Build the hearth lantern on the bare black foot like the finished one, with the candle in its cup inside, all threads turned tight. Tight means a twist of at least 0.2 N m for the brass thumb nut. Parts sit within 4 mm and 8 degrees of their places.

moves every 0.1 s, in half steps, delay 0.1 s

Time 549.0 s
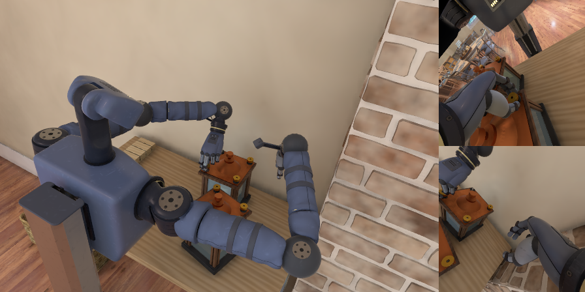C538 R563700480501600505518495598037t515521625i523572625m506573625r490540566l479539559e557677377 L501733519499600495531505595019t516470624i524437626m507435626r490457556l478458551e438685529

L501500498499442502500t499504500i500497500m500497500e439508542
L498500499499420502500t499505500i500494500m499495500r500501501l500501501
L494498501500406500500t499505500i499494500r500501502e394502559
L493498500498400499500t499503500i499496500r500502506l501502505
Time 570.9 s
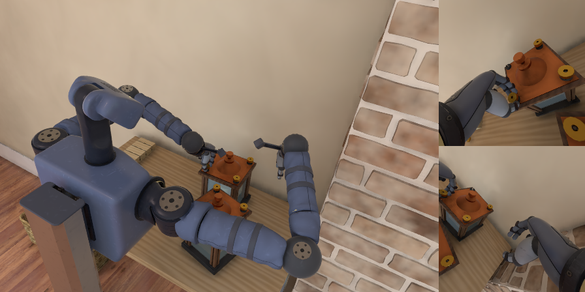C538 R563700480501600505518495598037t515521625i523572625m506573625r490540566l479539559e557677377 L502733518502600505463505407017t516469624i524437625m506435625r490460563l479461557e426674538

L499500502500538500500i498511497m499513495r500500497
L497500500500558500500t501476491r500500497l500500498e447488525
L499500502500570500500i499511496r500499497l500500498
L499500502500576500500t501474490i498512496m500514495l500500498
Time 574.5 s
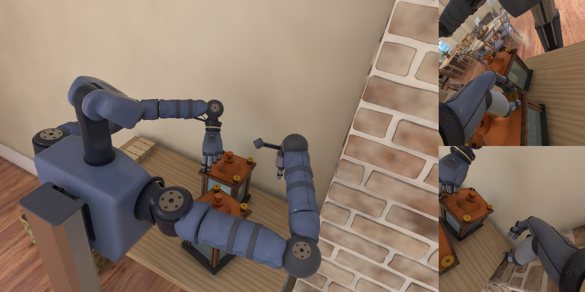C538 R563700480501600505518495598037t515521625i523572625m506573625r490540566l479539559e557677377 L502733519500600494501506600016t520468624i524436625m505437625r490456556l478458551e429687536

Lt490472488
hold
Lt489471487
L504498498500504500500
L504498498500516500500
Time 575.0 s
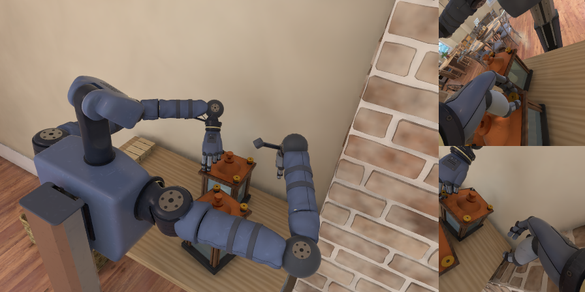C538 R563700480501600505518495598037t515521625i523572625m506573625r490540566l479539559e557677377 L502733519500600495502505600017t519468624i524436625m505437625r490456556l478458551e429687536

L504498498500530500500t488471487
L504498498500544500500
L502500497500554503500
L500498497500550503500t499474489i497518494
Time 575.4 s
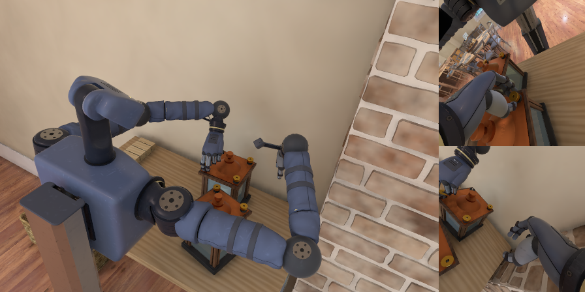C538 R564700479501600505519495598037t515521625i523572625m506573625r490540566l479539559e557677377 L503733518499600494532506595000t502455618i524436625m506443623r490456556l478458551e439686529

L495498504502538501500t515483494i497518495m500510496
L494498508502520501500t514490498
L497500510502506501500t513491497i498516495m499510496
Lt512489496i498517494m499513495
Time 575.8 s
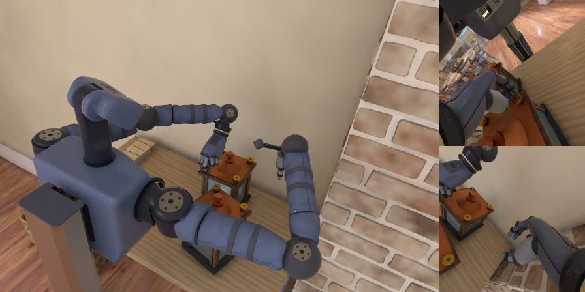C538 R563700479501600506519494598037t515521625i523572625m506573625r490540566l479539559e557677377 L502732517498600494548506588000t505447616i523439625m506442624r490456556l478458551e443685524

Lt512489495m499515493
Li497518493
Lt512488495i496518493m498516492
hold
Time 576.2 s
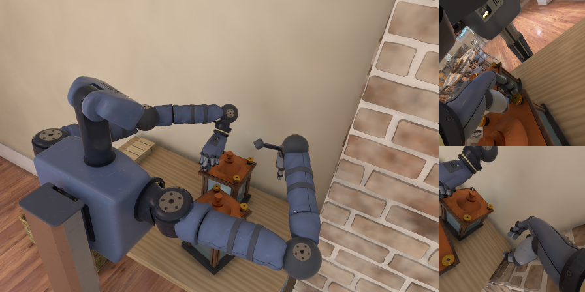C538 R563700479501600506518494598037t515521625i523572625m506573625r490540566l479539559e557677377 L502732517498600494548506588000t506447616i525440626m507442625r490456556l478458551e443685524

L498496513
L498490513i497518493
L498480513t512487494e500478503
L499472512e499472502
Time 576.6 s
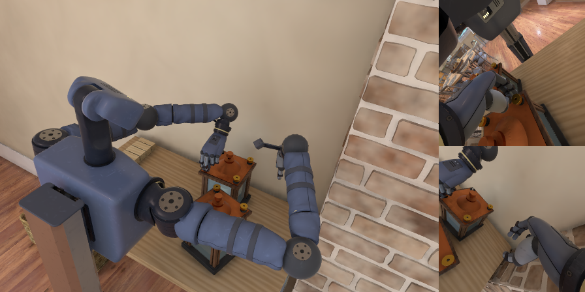C538 R563700479501600505518494598037t515521625i523572625m506573625r490540566l479539559e557677377 L502731517497600495548506588000t506447617i523440626m504442626r490456556l478458551e443685524

L502472507e500476500
Re497496500 L503482502m501517491e501480498
L501492498i500501500
Lt508510507i503490506m502505499r500503511l501503509
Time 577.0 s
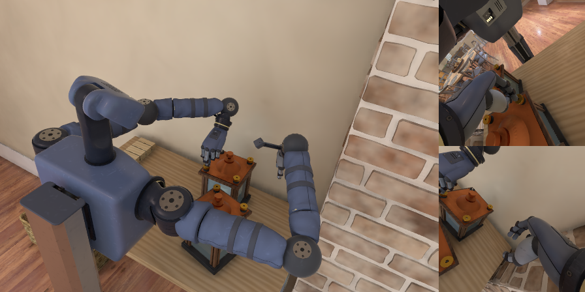C538 R563700480501600505518495598037t515521625i523572625m506573625r490540566l479539559e557677377 L502726518497600495547506588000t507447617i521457619m504442626r490456556l478458551e443679524

Li503491506
Li503494504m502506499
L499500502t504506502i501497501m501504498r500500502
Lt503500500i500501500m500505498r500500498l500500499
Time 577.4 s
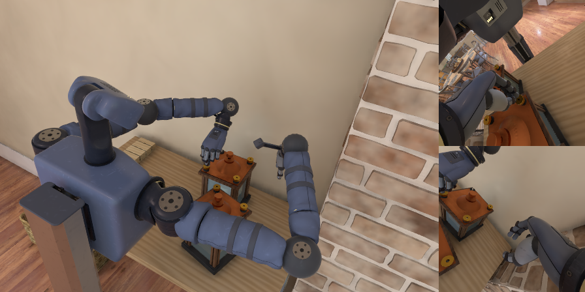C538 R563700480501600505518495598037t515521625i523572625m506573625r490540566l479539559e557677377 L502726518497600495547506588000t513455623i524449625m506445626r490460566l479461559e444679524

Lt502498499r500500497l500500498
Lr500500497l501500497
hold
L500500500500488500500t501502500i500497500m500499499
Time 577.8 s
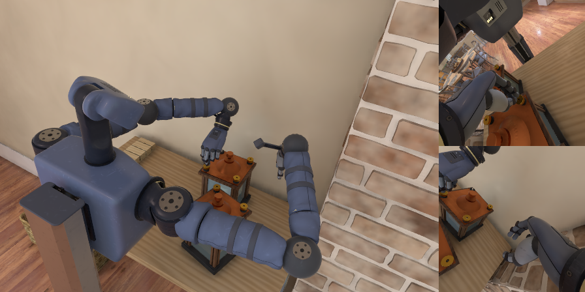C538 R563700480501600505518495598037t515521625i523572625m506573625r490540566l479539559e557677377 L502726518497600495547506588000t514456623i524449625m506446626r490460563l479461557e443679524

L499500502500470500500t501512502i502488501m500490500r500500501l500500501
L498500503500454500500t501520501i502481501m500484500r500500502l500500503
L496500502500444500500t501520501i500482500m500484500
L497500500500438500500m500490500r500500502e433502550
